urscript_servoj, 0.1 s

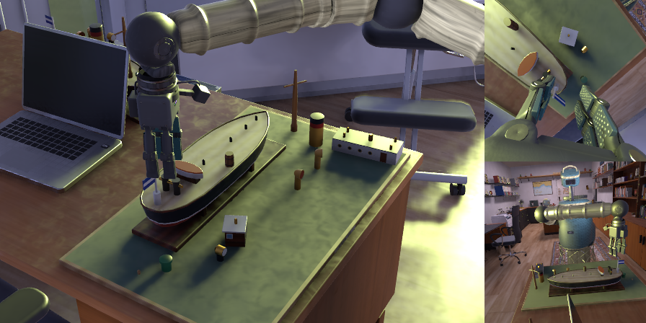R joints 104 -10 90 70 -77 -92 38, 686 375 948, 0 -1 -100, -68 73 -1, 47. Torso joints 494. Camera -207 948 1657, 63 -53 -56, -65 -76 -2
servoj([1.8106, -0.1824, 1.5628, 1.2244, -1.3474, -1.6060, 0.6636])
rq_move(147)
set_torso([0.494])

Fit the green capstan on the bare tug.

servoj([1.8011, -0.2501, 1.5740, 1.1941, -1.3601, -1.6066, 0.5065])
